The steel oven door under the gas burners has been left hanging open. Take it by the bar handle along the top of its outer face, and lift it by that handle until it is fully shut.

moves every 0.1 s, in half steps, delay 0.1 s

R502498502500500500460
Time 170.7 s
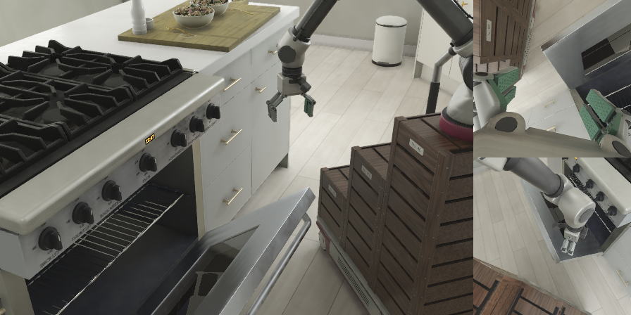C529 R537689652500600500404500473112

R501502496500502502460
R500508488501502504460
R499522470502504510500
R503538451503508518460
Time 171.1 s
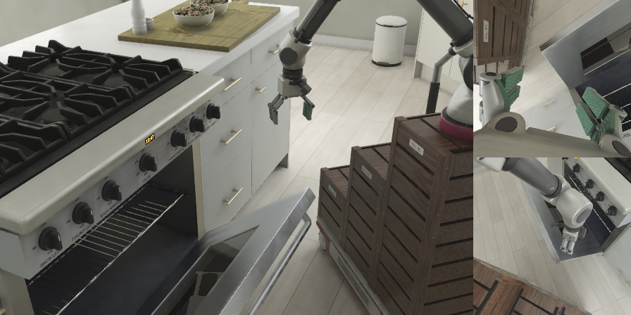C529 R537691649497600501403497474078

R502552433502510524471
R502560423500510528500
R501564415499510531500
R500564411497510531500
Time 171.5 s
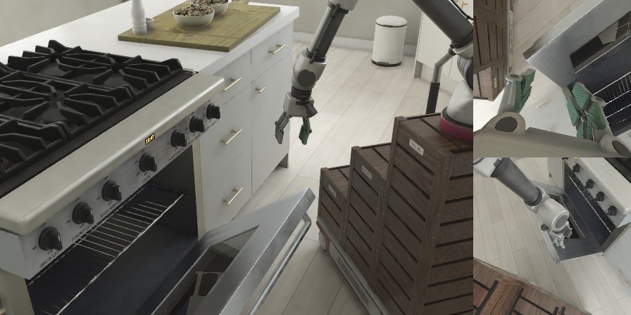C529 R536704633479598503404479481052

R500562411495512531500
R500562411497514531500
R500562409499514531500
R500564411500514528500
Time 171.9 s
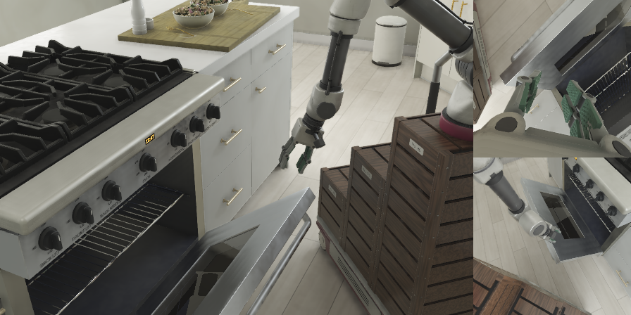C529 R536717614458591504409459491050

R500564411500516528500
R501564413501516530500
R501564413503516530500
R501564413505514530500
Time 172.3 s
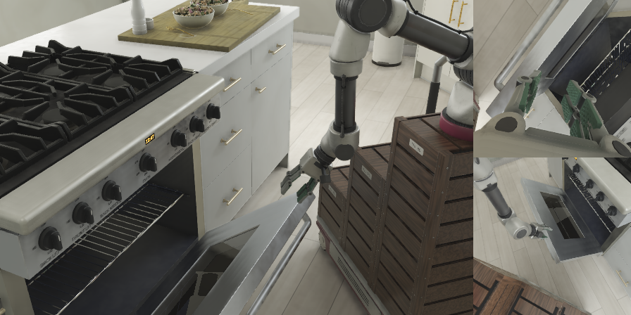C529 R536731596441580511419441500050

R503562413507514531500
R505562412507514533500
R505562412505514534500
R507560414503514534500
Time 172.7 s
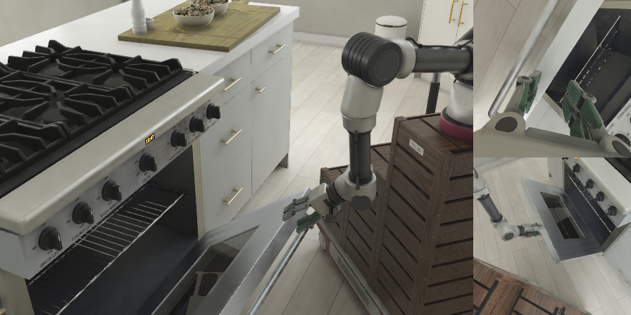C529 R536745577426564522435424504050

R507560414503514534500
R507562416503514536500
R502564423503516536500
R500564431503516534500
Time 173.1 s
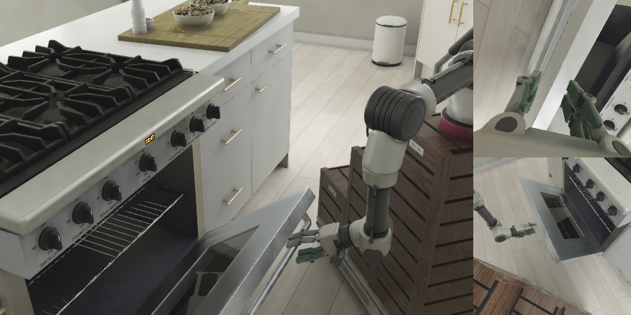C529 R537758560415542533458410508050

R494558448501514530500
R489552465502512528500
R487538482501510522500
R491524493500506514500
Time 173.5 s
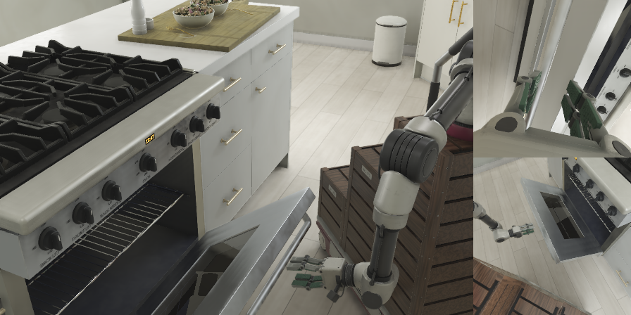C529 R535770552413524543478403509050

R494508499499502508500
hold
hold
hold
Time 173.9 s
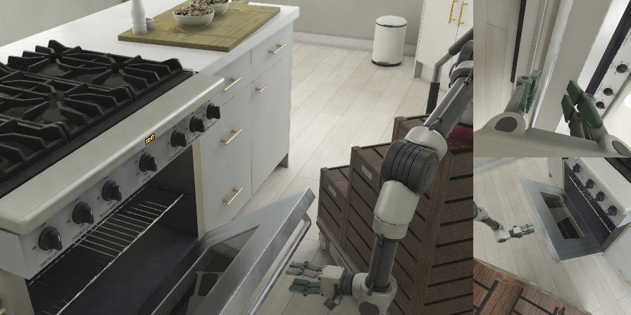C529 R535771551412520543482402509050

R500498502
hold
R501496504
hold
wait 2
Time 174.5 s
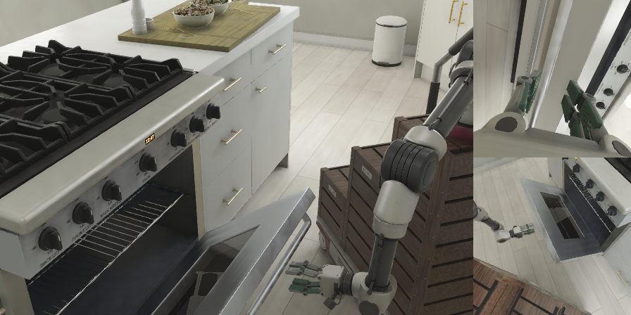C529 R535771552412521543482402509050

R494504503
R483514509
R462522518
R447524526500500498500
R444520529
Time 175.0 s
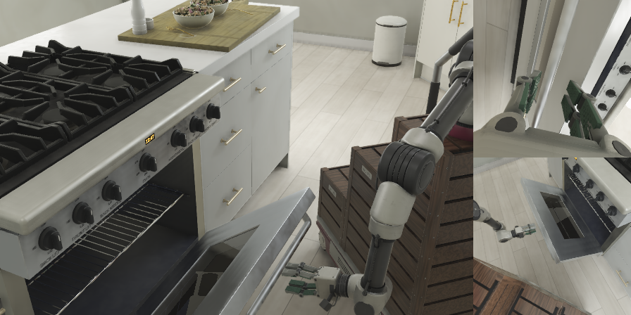C529 R529775554412521544482402509050

R449512526500500500465
R461506520
R474504514
R485500508
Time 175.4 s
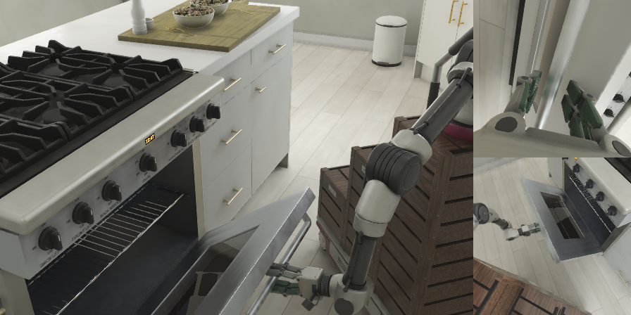C529 R519778559413521544481402509040

hold
R496494503500498500490
R496494503500498500490
R496494503500498500490
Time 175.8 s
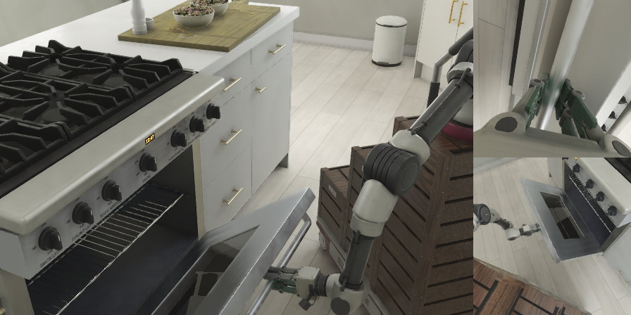C529 R519779559413521544481402509023

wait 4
R495486505
R491474507500500498500
R478452514
R463428520497500496500
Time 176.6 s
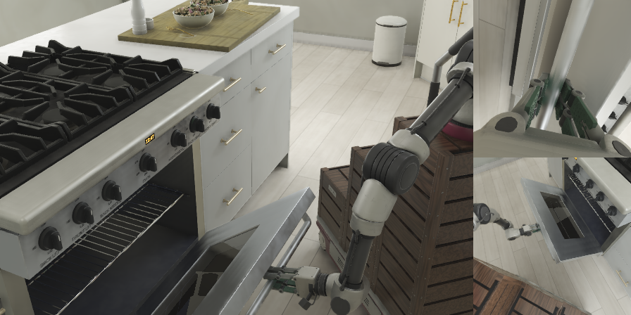C529 R518777559413523543479403510023

R446408529499500496500
R434398534500500498500
R427396538500500498500
R421400540500500498500
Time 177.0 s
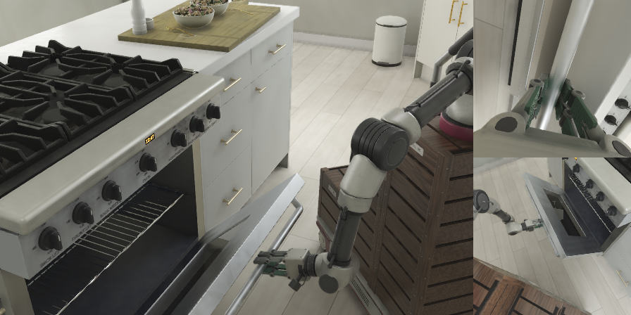C529 R509762564414530542473405513023

R417404541500500500500
R414408544500500498500
R410412544500500498500
R404416547500500498500
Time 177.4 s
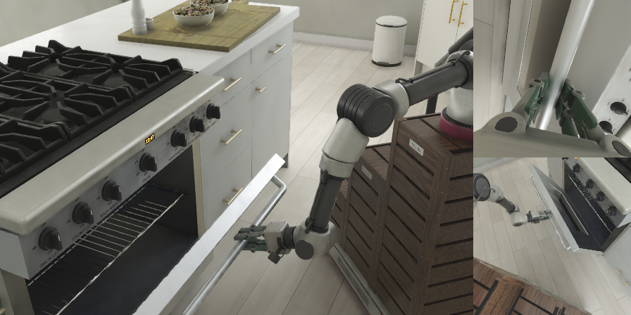C529 R494746571416536542468407516023

R402422547500500498500
R400428550498498498500
R398434550498498498500
R396438550498498498500
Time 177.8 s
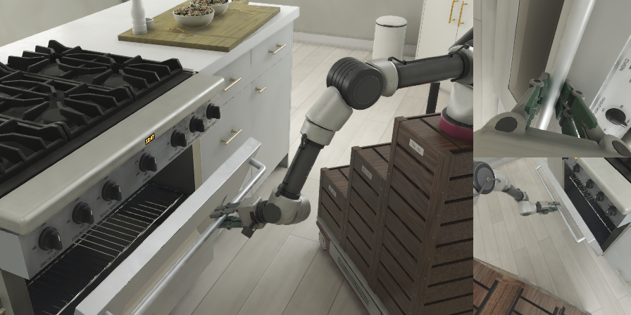C529 R476733580418541541463409518023

R395444553498500498500
R396450550498498498500
R404458547498498498500
R413466542498498498500
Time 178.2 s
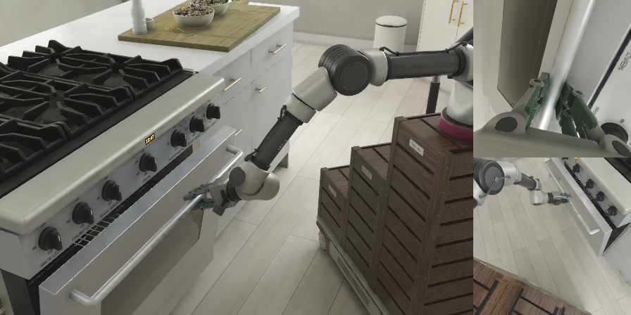C529 R456724590421546540458411520023

R431472535
R443478527500498502500
R459482521
R466484515
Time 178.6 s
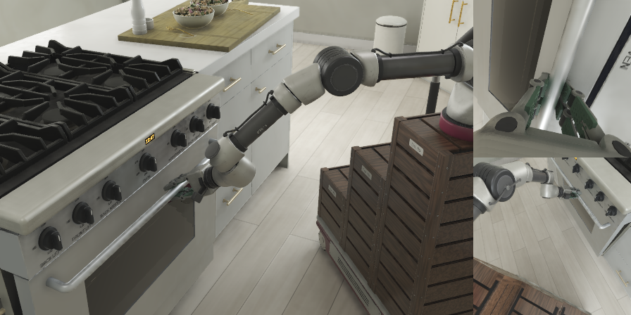C529 R444721596422550539455413522023

R477488512501500504500
R485490506
R491492505
hold
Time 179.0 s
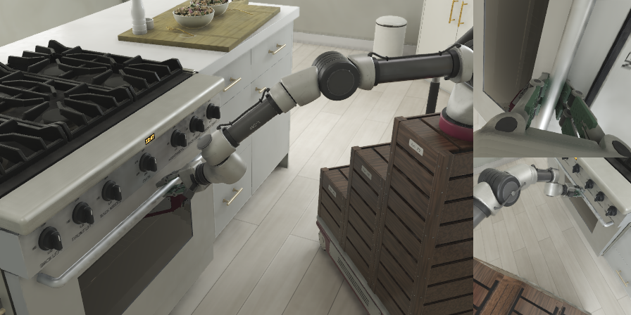C529 R440720598422549539456413521023

hold
R496494503500498502514
R500494500500500502521
R502494500
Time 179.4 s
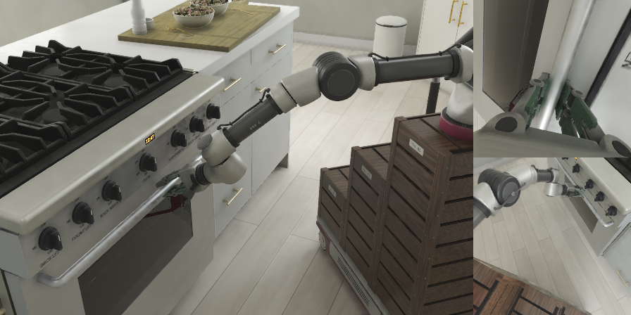C529 R440720598422549539456413521022

hold
R502496502
R502498502
hold
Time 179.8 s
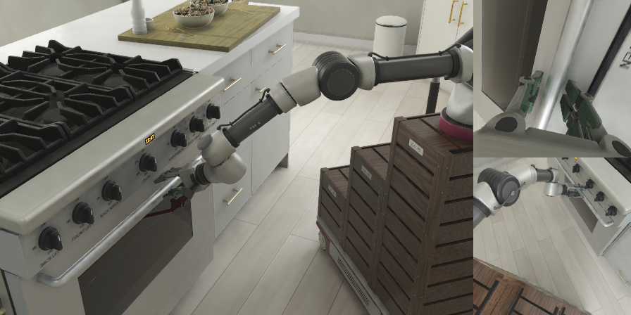C529 R440720598422548539457412521044

hold
R512492498
R525486492
R544476481
R562468470500500500540
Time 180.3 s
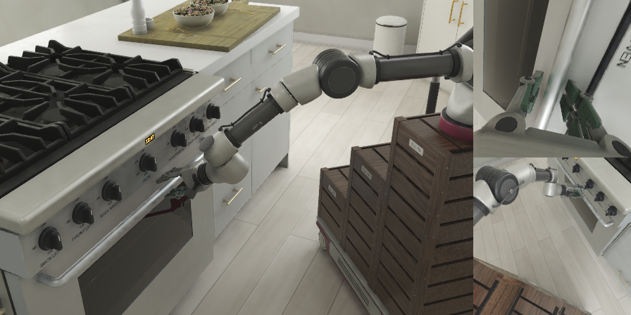C529 R443718597421548539457412521044

R577466464500500500540
R585468461500500500540
R583472463500502498540
R576476466500502498540
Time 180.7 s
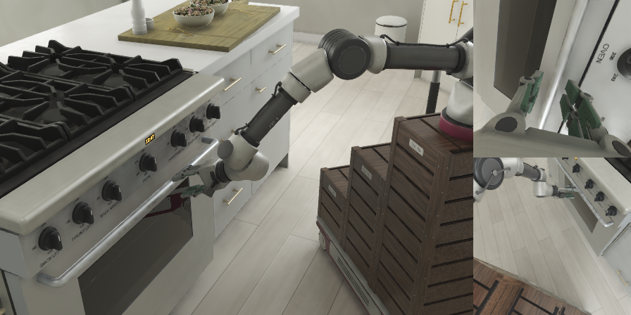C529 R458712589421548538457412521046

R555482477500502500540
R536490486502502500535
R517496495
R506496499
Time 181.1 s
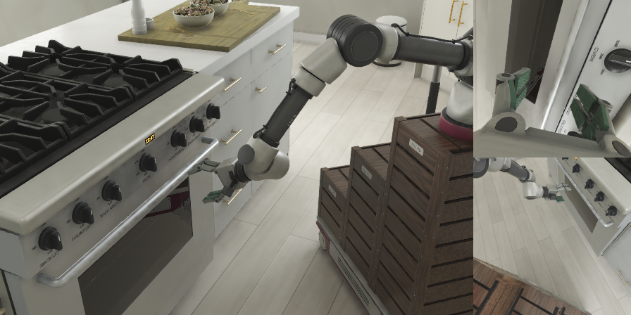C529 R469710584421548539457412521084

hold
hold
hold
hold
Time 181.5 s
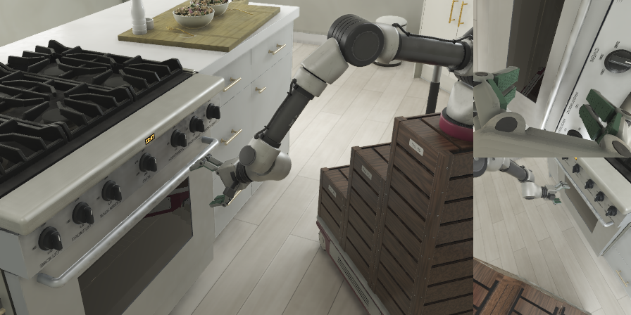C529 R469710584422548539456412521112

R502496502
hold
R502494502
hold
R502496502
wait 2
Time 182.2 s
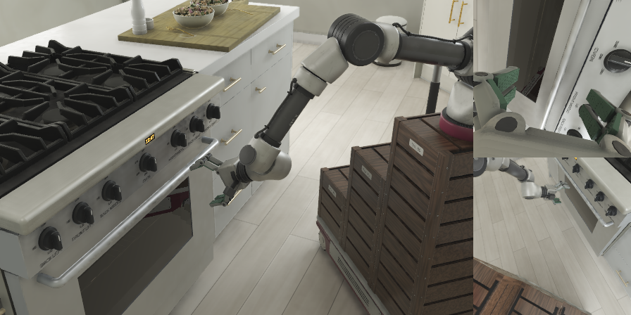C529 R469710584422548539456412521112

hold
hold
hold
hold
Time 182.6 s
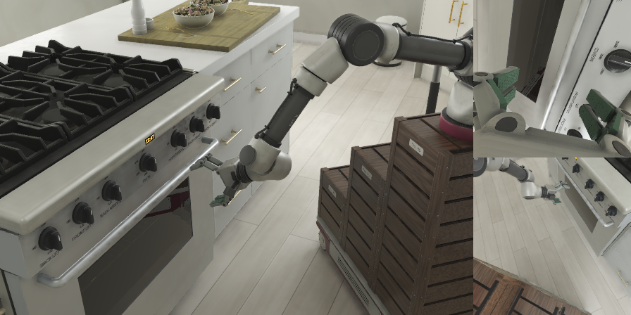C529 R469710584422548539456412521112

hold
hold
hold
hold
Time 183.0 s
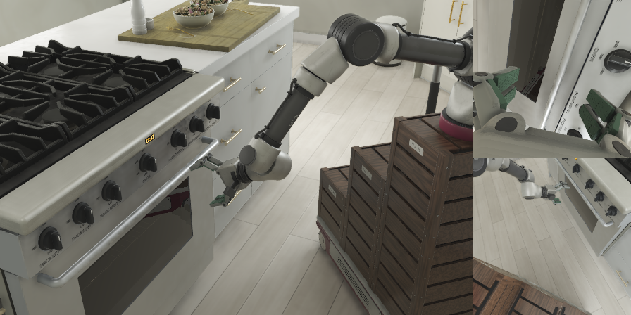C529 R469710584422548539456412521112

done
